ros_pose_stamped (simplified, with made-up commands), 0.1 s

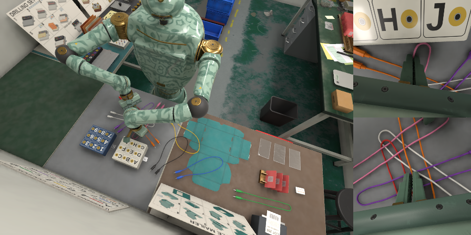R 409 -45 17, 28 42 -86, 84 -54 0, 5. L 514 23 12, 0 0 -100, -26 -96 0, 2. Base. Camera 762 284 875, -44 -11 -89, -35 93 6
right_pose: {position: {x: 0.4092, y: -0.0448, z: 0.0171}, orientation: {x: -0.848, y: -0.461, z: -0.230, w: 0.123}}
right_gripper: {position: 0.0046}
left_pose: {position: {x: 0.5142, y: 0.0226, z: 0.0120}, orientation: {x: 0.991, y: -0.133, z: 0.000, w: 0.001}}
left_gripper: {position: 0.0018}
base: {forward: 0.0000, left: 0.0000, turn_left: 0.000}

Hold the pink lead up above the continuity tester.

right_pose: {position: {x: 0.4087, y: -0.0447, z: 0.0121}, orientation: {x: -0.850, y: -0.460, z: -0.226, w: 0.123}}
right_gripper: {position: 0.0074}
left_pose: {position: {x: 0.5140, y: 0.0219, z: 0.0225}, orientation: {x: 0.991, y: -0.133, z: -0.001, w: 0.002}}
left_gripper: {position: 0.0004}
base: {forward: 0.0002, left: -0.0002, turn_left: 0.000}
